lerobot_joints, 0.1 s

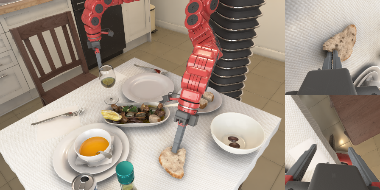R joints -27 30 0 1 0 -31 27, 661 113 50, 0 0 -100, 0 -100 0, 80. L joints 30 15 27 15 46 -28 78, 446 719 18, 36 34 -87, 62 60 50, 2. Torso joints 584. Camera 621 1200 641, -12 -78 -61, -98 20 -6
{"right_j1.pos": -27.1, "right_j2.pos": 30.1, "right_j3.pos": 0.0, "right_j4.pos": 0.7, "right_j5.pos": -0.1, "right_j6.pos": -30.9, "right_j7.pos": 27.0, "right_grip.pos": 100, "left_j1.pos": 30.3, "left_j2.pos": 14.5, "left_j3.pos": 27.2, "left_j4.pos": 14.9, "left_j5.pos": 46.2, "left_j6.pos": -27.6, "left_j7.pos": 78.2, "left_grip.pos": 3, "t1.pos": 583.8}

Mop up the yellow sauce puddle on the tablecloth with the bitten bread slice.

{"right_j1.pos": -27.1, "right_j2.pos": 30.1, "right_j3.pos": 0.0, "right_j4.pos": 0.6, "right_j5.pos": -0.1, "right_j6.pos": -30.9, "right_j7.pos": 27.0, "right_grip.pos": 100, "left_j1.pos": 29.1, "left_j2.pos": 15.0, "left_j3.pos": 26.8, "left_j4.pos": 14.3, "left_j5.pos": 44.4, "left_j6.pos": -27.4, "left_j7.pos": 77.9, "left_grip.pos": 7, "t1.pos": 583.8}
